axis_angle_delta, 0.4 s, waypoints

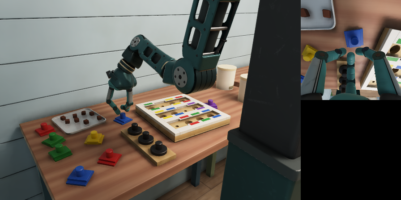R 446 95 59, 0 -1 -100, -30 -96 0, 19, tips 0 -22 152, 19 11 153, 9 -5 135. Base. Camera -286 366 411, 82 -43 -37, -46 -89 0

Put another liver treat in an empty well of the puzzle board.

position: 5.5 11.6 -1.0; rotation: 0.04 0.02 1.00 8.3; gripper: 1.9; thumb: 0.0 0.0 0.0; index: 0.1 0.0 0.0; middle: 0.0 0.0 0.0
base: 0.0 0.0 0.0
